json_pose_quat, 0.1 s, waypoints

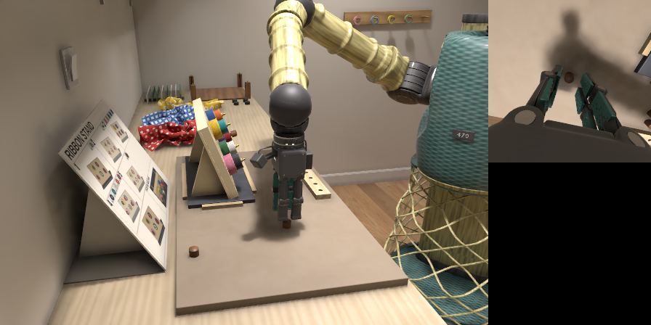R 845 -196 848, 0 -1 -100, -64 -76 1, 35. Base. Camera 1474 235 1262, -70 -61 -37, -65 76 -2
{"arm": {"position": [0.845, -0.196, 0.848], "rotation": [0.005, 0.939, -0.343, 0.002], "gripper": 0.035}, "base": [0.000, 0.000, 0.000]}

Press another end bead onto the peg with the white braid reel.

{"arm": {"position": [0.845, -0.196, 0.820]}}
